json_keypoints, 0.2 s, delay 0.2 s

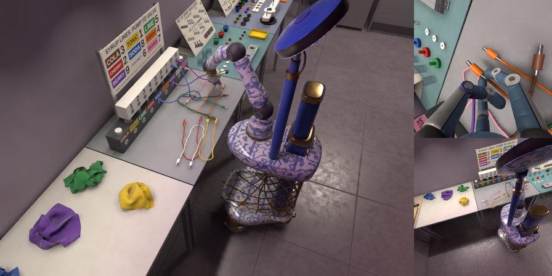R 445 -315 910, -2 -55 -84, 3 84 -55, 18, tips 0 28 101, 10 5 146, -10 5 146. Base. Camera -143 1226 2169, 27 -62 -74, -92 -39 -1
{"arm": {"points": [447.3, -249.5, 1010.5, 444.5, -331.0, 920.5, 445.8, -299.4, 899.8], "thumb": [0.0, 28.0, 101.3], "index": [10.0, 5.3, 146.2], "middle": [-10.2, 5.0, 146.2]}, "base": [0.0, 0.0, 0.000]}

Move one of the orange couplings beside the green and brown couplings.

{"arm": {"points": [405.0, -202.1, 1037.2, 379.6, -272.6, 942.8, 386.0, -254.5, 930.3], "thumb": [0.0, 28.1, 102.1], "index": [2.6, 4.8, 143.5], "middle": [-1.5, 3.7, 142.5]}}
